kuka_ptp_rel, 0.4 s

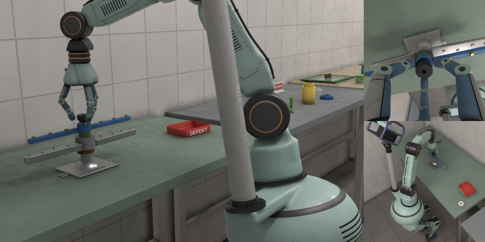R joints -32 12 91 -6 67 168, 406 248 159, 1 0 -100, -68 -73 -1, 44, tips 0 -30 147, 26 15 147, -26 15 146. Torso joints 190. Base. Camera -616 960 415, 65 -72 -22, -74 -67 -2

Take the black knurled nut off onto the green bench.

PTP_REL {A1 0.04, A2 -0.04, A3 0.04, A4 0.05, A5 -0.02, A6 -0.72}
GRIP(33.8)
SET_thumb({thumb_x 0.0, thumb_y 5.0, thumb_z 0.6})
SET_index({index_x -4.9, index_y -2.9, index_z 0.0})
SET_middle({middle_x 4.2, middle_y -2.0, middle_z 0.7})
